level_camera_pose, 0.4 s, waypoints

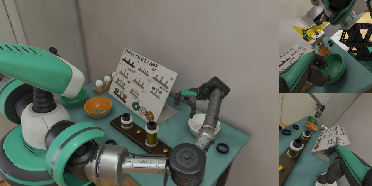R 185 629 777, -8 99 12, -57 -14 81, 72, tips 15 3 124, 24 90 126, 6 90 125, -10 40 66, -21 39 59. L -437 734 1140, 23 94 -24, -64 34 69, 27, tips 15 -26 125, 22 -68 125, 4 -67 125, -12 -68 121, -28 -70 109. Base. Camera 823, -1 57 82, 100 1 0
R546657444492599512443486581072t500500500i500500500m500500500r500500500l500500500 L391683535523594476436534569027t500500500i500500500m500500500r500500500l500500500 B500500500

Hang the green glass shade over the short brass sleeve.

Rr500500499l499500500 L388685537523594476435533569026t500501500m500501500
